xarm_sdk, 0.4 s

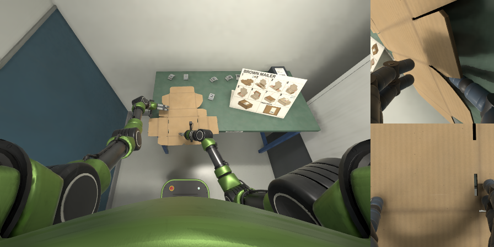R 496 -35 17, 50 0 -86, 10 -99 5, 126, tips 0 -76 145, 12 74 147, -12 74 147. L 695 158 41, 21 -78 -59, 49 60 -63, 46, tips 0 32 146, 12 -31 147, -12 -31 147. Base. Head 0 62. Camera 97 1 913, 47 0 -88, 0 -100 0
right.set_servo_cartesian([495.9, -35.2, 17.1, 176.6, -30.0, 7.4])
right.set_gripper_position(850)
right.move_thumb(0.0, -75.6, 145.2)
right.move_index(11.5, 73.8, 146.8)
right.move_middle(-11.5, 74.4, 146.8)
left.set_servo_cartesian([694.6, 157.5, 41.2, -132.9, 30.6, 169.5])
left.set_gripper_position(309)
left.move_thumb(0.0, 31.5, 145.6)
left.move_index(11.5, -31.4, 146.6)
left.move_middle(-11.5, -31.4, 146.6)
base.move(0.0, 0.0, 0.0)
head.move(0.0, 62.0)

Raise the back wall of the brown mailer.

right.set_servo_cartesian([495.8, -35.6, 15.0, 176.1, -29.8, 7.7])
right.move_thumb(0.0, -74.7, 145.7)
right.move_index(11.5, 73.9, 146.7)
right.move_middle(-11.5, 74.2, 146.9)
left.set_servo_cartesian([681.3, 114.8, 33.2, -131.8, 30.7, 169.6])
left.set_gripper_position(307)
left.move_thumb(0.0, 31.8, 146.2)
left.move_index(11.5, -31.1, 146.5)
left.move_middle(-11.5, -31.1, 146.5)
base.move(0.1, 0.1, 0.0)
